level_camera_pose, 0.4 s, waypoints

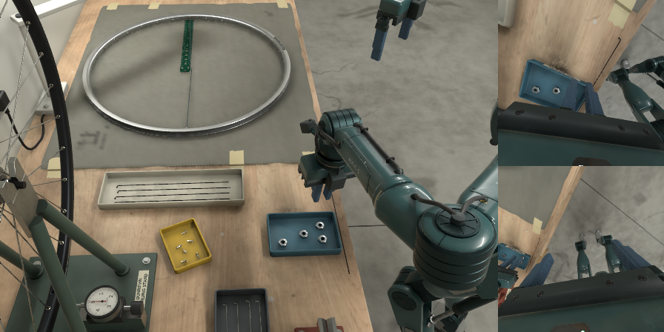R 322 532 881, 0 100 0, 68 0 74, 110. L 158 725 598, -2 100 9, 96 0 27, 16. Camera 796, 0 73 68, 100 0 0
R581633470500600500568500574110 L540681400498600509596500527016

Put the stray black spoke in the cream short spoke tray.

L548688414500600500600500508016
